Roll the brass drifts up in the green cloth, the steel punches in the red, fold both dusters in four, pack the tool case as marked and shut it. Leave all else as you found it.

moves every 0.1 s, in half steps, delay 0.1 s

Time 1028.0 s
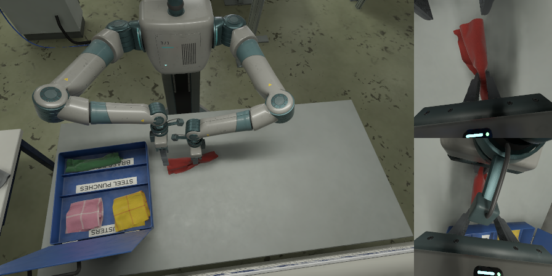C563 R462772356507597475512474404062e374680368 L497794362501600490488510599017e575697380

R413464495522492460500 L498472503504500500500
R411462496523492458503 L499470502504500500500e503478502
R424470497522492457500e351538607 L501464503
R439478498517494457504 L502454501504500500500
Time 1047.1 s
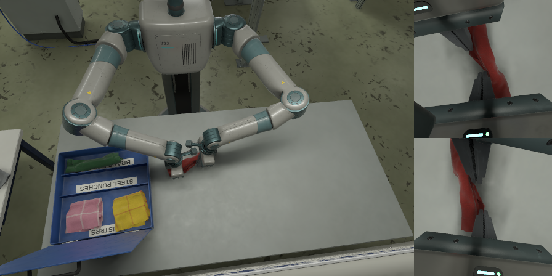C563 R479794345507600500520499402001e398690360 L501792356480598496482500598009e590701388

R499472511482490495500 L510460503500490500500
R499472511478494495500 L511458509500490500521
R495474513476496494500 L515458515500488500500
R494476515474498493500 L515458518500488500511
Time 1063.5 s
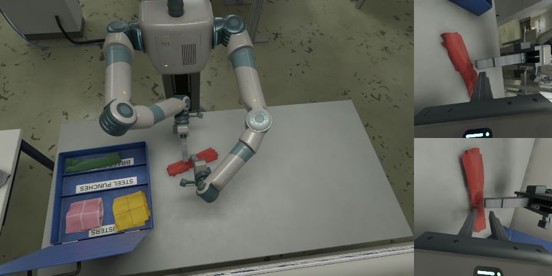C563 R485784359508569428509428431037e431688360 L494782364476559577493420559000e560720377

R479462500519498504500 L536474502475498495500
R477468496525494505500 L537476504471496491527
R479478493530490508500 L536486509467492486500
R480488491534486510505 L533494514463490484508e578444525
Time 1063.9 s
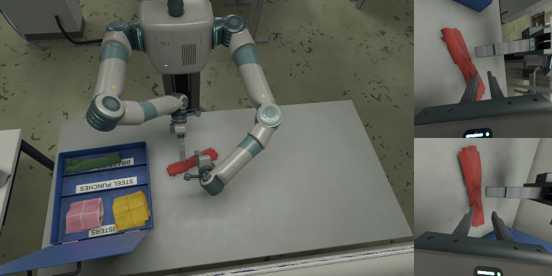C563 R481779359508577437512436424052e420679360 L500779364478570568489429569027e571713379

R481496489535484511500 L533500519460488482500e578442528
R482500488538482510503 L532502520458486481508
R482502488540482511500 L533504523459486479500
R481500485540482511503e443458516 L531502522459484479508
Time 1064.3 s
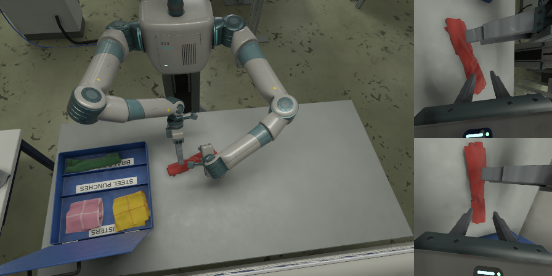C563 R478779357508588454522453415060e409672362 L505779366482585550477447582043e583704384

R481500485538482510500e453462515 L531502522459486479500
R481502485538482510503 L533502523460486482508
R481500485538482510500 L533502523460486482500
R481500485538482510503 L534500521460486482507
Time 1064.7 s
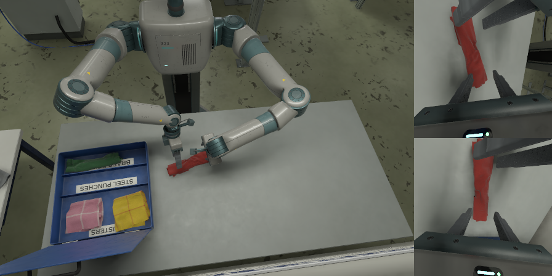C563 R475780354506596473533473410066e403667364 L510780369488595529466469589059e591697388

R481500485538482510500 L534500521459486479500
R480500487538482510500 L532498520461486480504e516454516
R484500489532484509500 L526498519466488483500e512464511
R486498492526488507500 L521498516473490487500
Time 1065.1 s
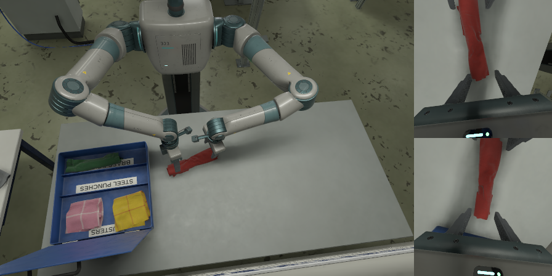C563 R472780352502600493542493410069e399668364 L515780372497600508458492590070e595690391

R493496496516492504500
R496498500 L508498507491496495500
hold
hold
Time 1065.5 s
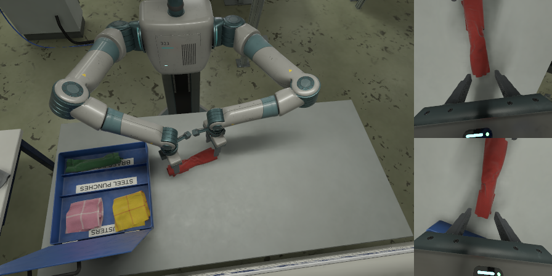C563 R472780351500600500545500411069e399670364 L517780373500600500455500589070e596688392

hold
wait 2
R497506501500500500503 L500506500
R497516501500502500505 L500514500500502500504
R495528497 L501526498
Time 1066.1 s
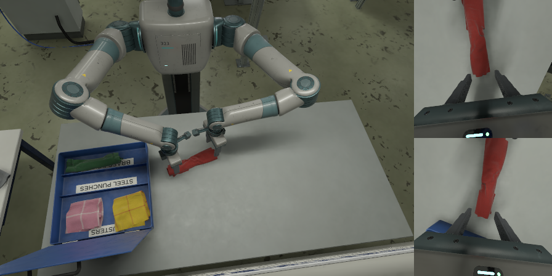C563 R472781351500600500545500411069e399670363 L517781373500600500455500589074e596689392

R495536497500504500507e507526492 L500534496500504500500
R494542494e509526491 L500542496500504500500
R494544494498504499509 L500544496500504500505
R494546494498504499500 L503544495497504501500
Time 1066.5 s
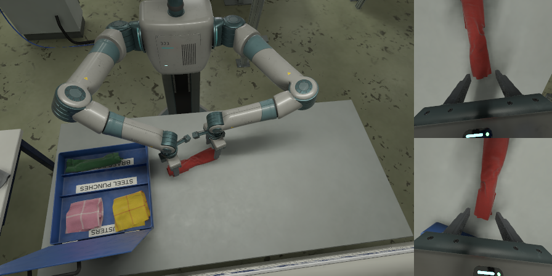C563 R471787350500600500543500410078e400674362 L517787372500600501457500590079e595692391

R494544494e499546490 L502544497497504501500
R495540497500504500500e496546491 L501538498
R495530497 L501530498500504500500
L501518498500502500500
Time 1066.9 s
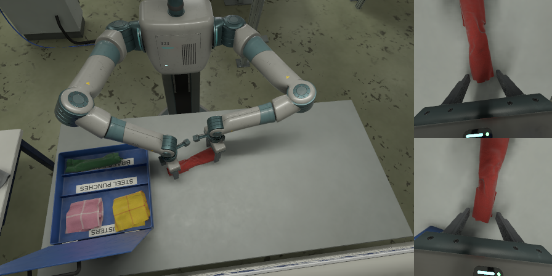C563 R470793349500600500542500409078e400680361 L517793371500600500458500591079e595697391

L500508500
R499502502
hold
hold
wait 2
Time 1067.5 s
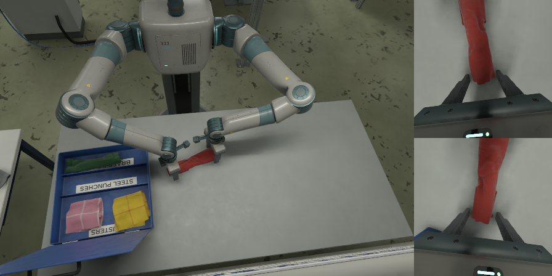C563 R470795349500600500541500409078e400681361 L517794371500600500459500591079e595697391

R499498502 L497498501
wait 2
R499500502
R499502502 L499502502
R499504502 L499504502
L499506502
R499502502498500499496 L499504502500500500495
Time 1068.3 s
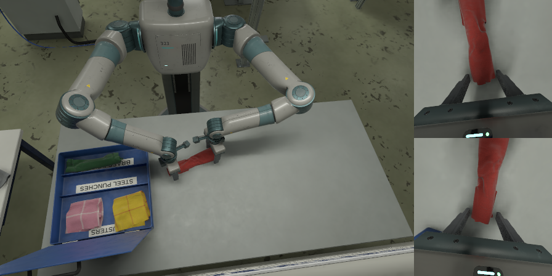C563 R470795349500600500541500409078e400681361 L517795371500600500459500591079e595698390

R499502502
R499502502500500500500 L499502502
L499502502
R499500502500500500494 L499504502500500500495
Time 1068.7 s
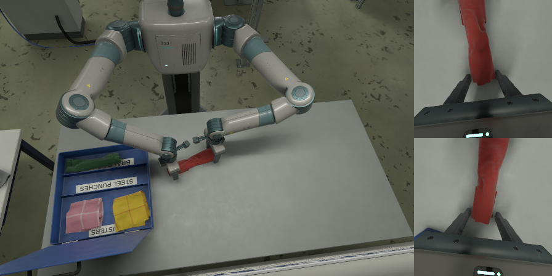C563 R470795349500600500541500409074e400681361 L517795371500600500459500591074e594698390

hold
L499502502
hold
R499502502500500500495 L499500502500500500494
hold
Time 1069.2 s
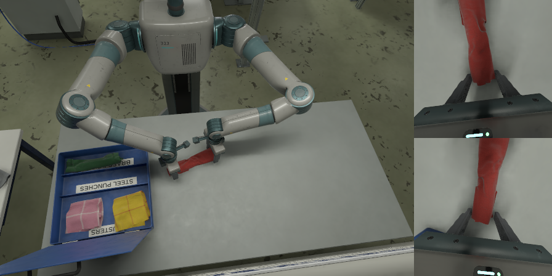C563 R470795349500600500541500409063e400681361 L517795371500600500459500591063e594698390

R499500502
hold
R498500503500500500494 L499500502500500500494
hold
hold
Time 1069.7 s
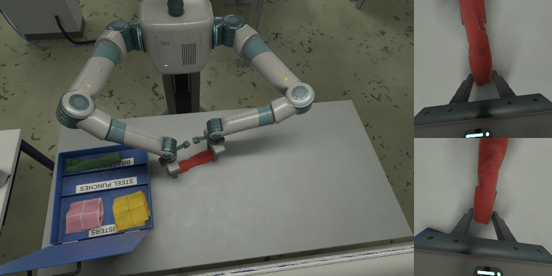C563 R470795349500600500541500409057e400681361 L517795371500600500459500591057e594698390

hold
R498500503500500500494 L499500502500500500494
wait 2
L499502502
R499500502500500500495 L499502502500500500495
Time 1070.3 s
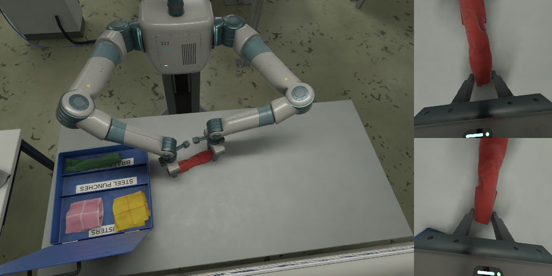C563 R470795349500600500541500409051e399681361 L517795371500600500459500591051e594698390

L499500502
hold
R499502502
R499502502500500500494 L499502502500500500495
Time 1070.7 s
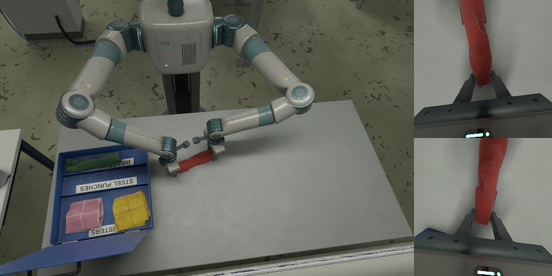C563 R470795349500600500541500409046e399681361 L517795371500600500459500591046e594698390

R499500502
hold
L499500502
R499500502500500500495 L499500502500500500494
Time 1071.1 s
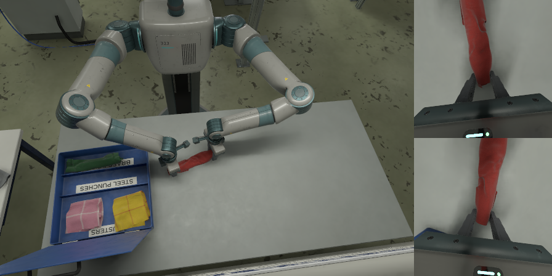C563 R470795349500600500541500409040e399681361 L517795371500600500459500591041e594698390

hold
hold
hold
R499502502500500500494 L499502502500500500494
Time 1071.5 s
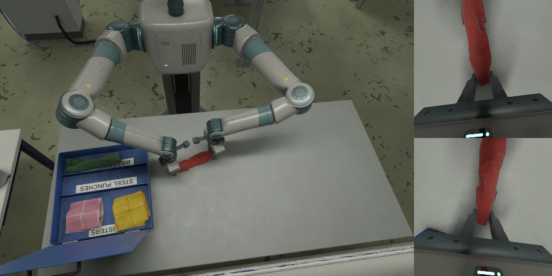C563 R470795349500600500541500409035e399681361 L517795371500600500459500591035e594698390

R499500502
L499500502
hold
R499500502500500500495 L499500502500500500495
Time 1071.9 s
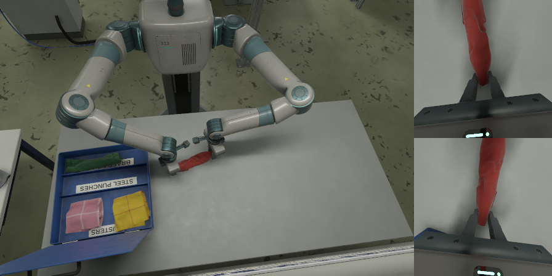C563 R470795349500600500541500409029e399681361 L517795371500600500459500591029e594698390

hold
L501502503
hold
R501502503500500500494 L499500502500500500494
hold
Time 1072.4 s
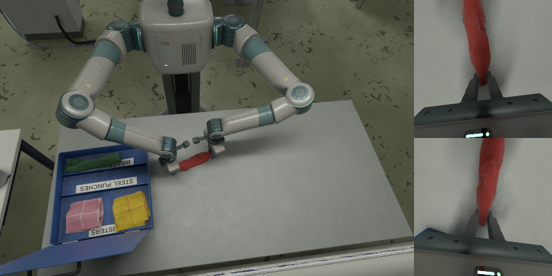C563 R470795349500600500541500409019e399681361 L517795371500600500459500591018e594698390

R501500503
hold
R501500503500500500494 L499502502500500500495
hold
L499500502
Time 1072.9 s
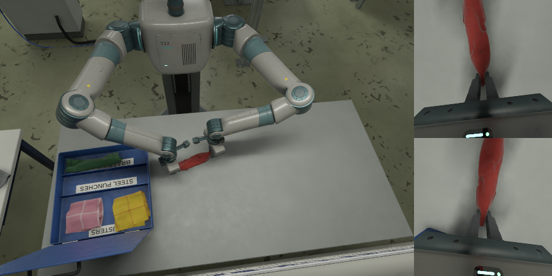C563 R470795349500600500541500409017e399681361 L517795371500600500459500591013e594698390

hold
R499500502500500500492 L499500502500500500494
R498500503500500500492 L499500502500500500494
R498500503500500500492
R498500503500500500492
R499502502500500500492
hold
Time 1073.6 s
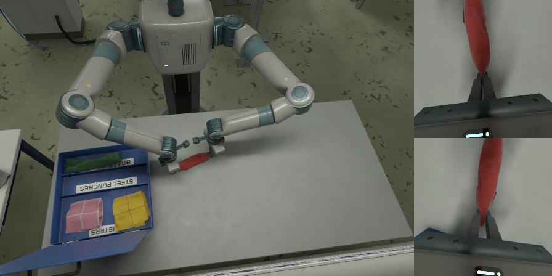C563 R470795349500600500541500409015e399681361 L517795371500600500459500591005e594698390

R499500502
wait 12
R499502502
hold
R499500502
hold
hold
hold
hold
hold
hold
hold
hold
hold
hold
R499502502
hold
R499500502
hold
L501502503
hold
L501500503
hold
hold
hold
hold
hold
hold
hold
hold
L501502503
hold
L499500502
hold
R499502502
hold
hold
R499500502
L499498502
R499496502 L499496502
R499494502 L499494502500502500500
R499492502 L499490502
R501490503498502499500 L499488502
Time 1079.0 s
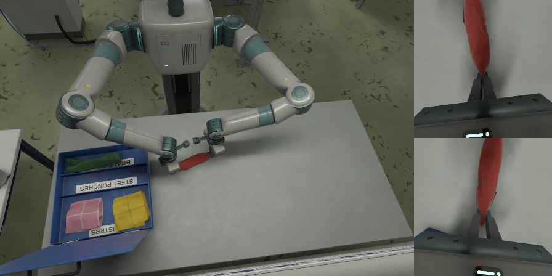C563 R470795349500600500541500409015e399681361 L517795371500600500459500591005e594698390

R501486503 L499484502
R501482503 L499480502
R501476503 L499478502
R501474503 L499476502
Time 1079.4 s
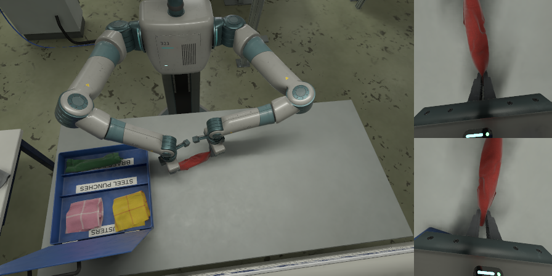C563 R470793349500600499541500409015e399680361 L517793371500600500459500591005e595697391

R501474503 L499476502
R501474503 L497476501
R501478503 L497478501
R501482503 L497482501
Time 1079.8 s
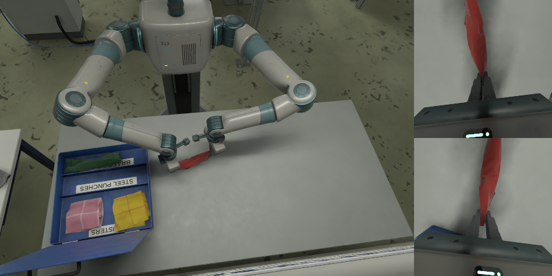C563 R470789349500600499541499409015e398678362 L517789371500600500459500591005e595695391

hold
R499492502501500498500 L499492502
R499494502
hold
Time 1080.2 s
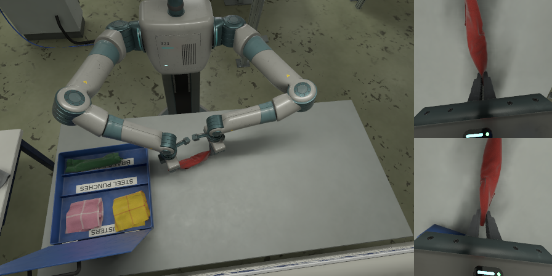C563 R470788349500600500541500409015e398677362 L517788370500600500459500591005e595694391

hold
hold
R498492503 L499494502
R498488503 L499490502
R498482503500502500500 L500482500
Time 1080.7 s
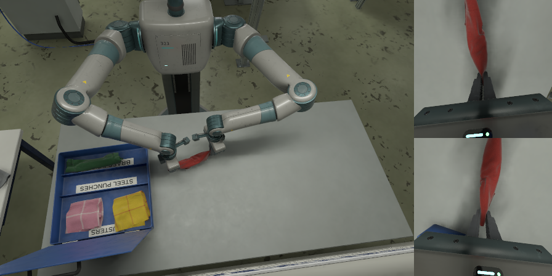C563 R470788350500600500541500409015e397677362 L517788370500600500459500591005e595694391

R500478504 L502478501500502500500
R500474504 L502474501
R500472504500502500500 L502474501500504500500
R498472503 L500474500
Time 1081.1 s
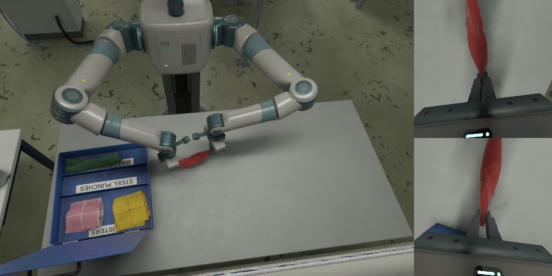C563 R470785350500600500540500408015e397675363 L517785370500600500460500592005e595692391

R497472505500504500500e500484504 L499474502
R497472505e500484504 L499472502500502500500
R497472505e497484505 L499472502
R500472504e495488504 L500472500500502500500
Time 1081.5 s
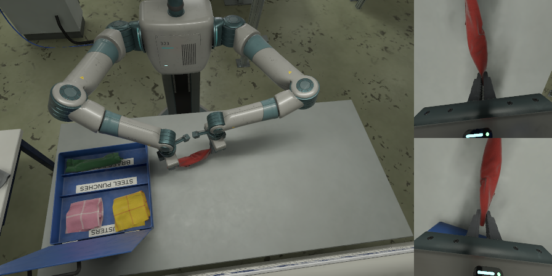C563 R470781350500600500539500408015e396672363 L517781370500600500461500592005e596689392

R500472504501502498500e495490504 L500474500500504500500
R498472503 L500474500
R498472503500504500500 L500472500
R497472505 L500472500
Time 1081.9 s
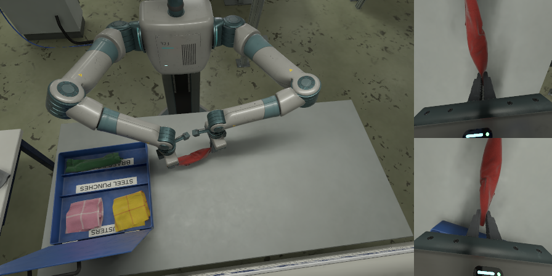C563 R470777350500600500538500407015e395670364 L517777370500600500463500593005e596687392

R497472505 L499472502500502500500
R497472505500502500500 L499472502
R498472503 L500472500500504500500
R500472504500504500500 L500472500e503482504
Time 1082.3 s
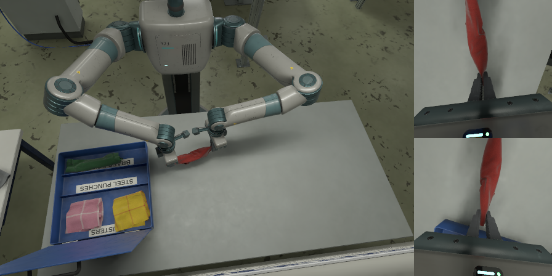C563 R469773351500600500536500407015e395667365 L517773369500600500464500593005e596685393

R500472504 L500474500e501482503
R500476504 L500478500498502499500e499484502
R498482503 L499482502e497488501
R498488503 L499488502
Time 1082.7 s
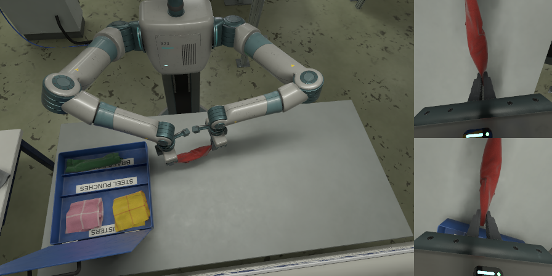C563 R469770351500600500535500406015e394665366 L518770369500600500465500594005e596682393

hold
hold
hold
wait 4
B500499499
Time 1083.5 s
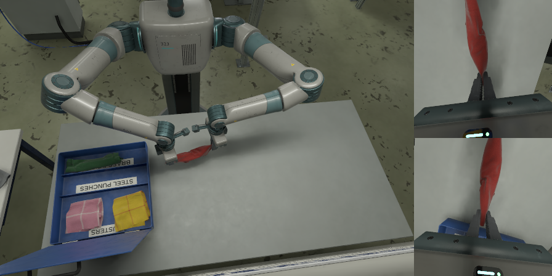C563 R469769351500600500535500406015e394665366 L518769369500600500465500594005e596682393

B501498499
B502496498
B503495497
B503494496
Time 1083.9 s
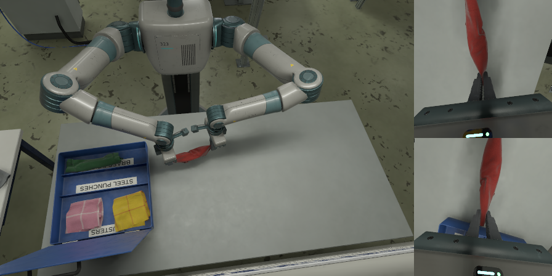C563 R467769350500600500534500406015e392665366 L516769368500600500466500594005e594682392

B503493496
B503491496
B504490495
B505490494
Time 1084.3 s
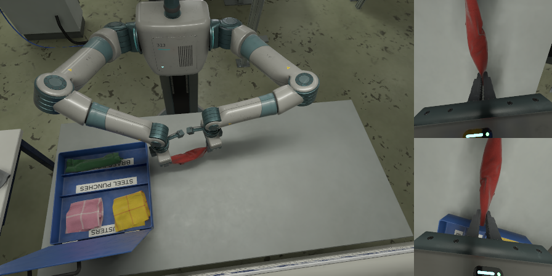C563 R462769349500600500533500406015e387665365 L511769366500600500467500594005e590682389

B505489493
B505488493
B506487493
B506486492
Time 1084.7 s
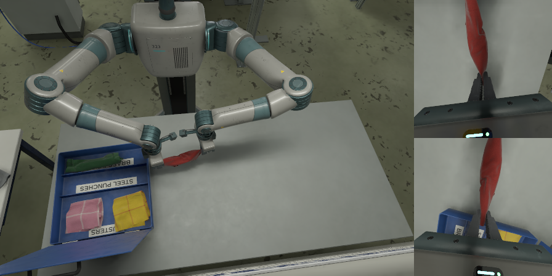C563 R455770346500600500531500405015e380665364 L504770362500600500469500595005e583682384

B506485492
B506485491
B507485491
B507484491
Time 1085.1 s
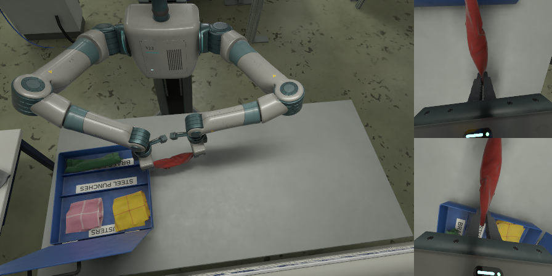C563 R445769343500600500529500404015e371665363 L495769358500600500471500596005e575682378

B507484491
B507484491
B508484491
B508483491
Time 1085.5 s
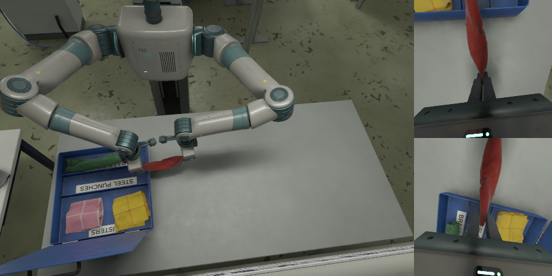C563 R436769340500600500527500404015e362665362 L485769354500600500474500596005e566682371

B507483490
B507484490
B507484491
B507485492
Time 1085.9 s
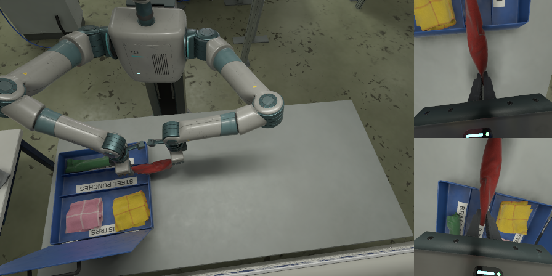C563 R425769338500600500524500403015e352665361 L475769350500600500476500597005e556682365

B506485492
B506486492
B506486492
B506487492
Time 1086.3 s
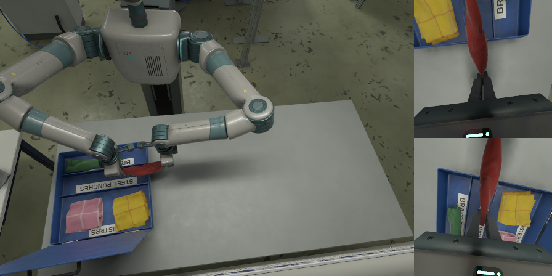C563 R416769336500600500522500402015e344665361 L466769347500600500479500598005e547682360

B505488493
B505489494
B504490494
B504491495
